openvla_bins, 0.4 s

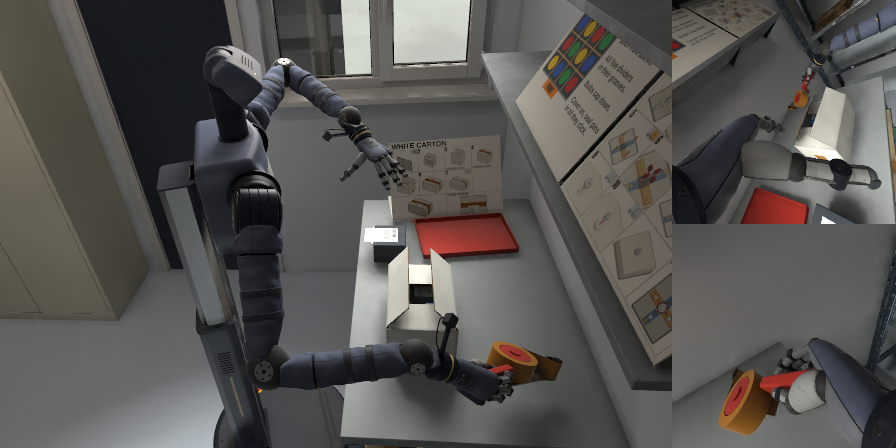R 364 335 1096, 64 15 75, 65 42 -64, 16, tips 15 30 124, 25 60 125, 6 62 124, -12 55 117, -16 26 75. L 128 -124 1487, 23 91 34, -51 -18 84, 96, tips 95 19 85, 23 -102 125, 4 -140 116, -18 -145 97, -27 -84 111. Base. Camera 1095, -8 -82 -57

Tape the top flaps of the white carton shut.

113 134 125 138 130 125 2 128 128 128 128 128 128 128 128 128 128 128 128 128 128 128 132 176 104 129 127 129 255 133 126 123 129 124 126 128 128 128 128 128 128 128 128 128 128 128 128
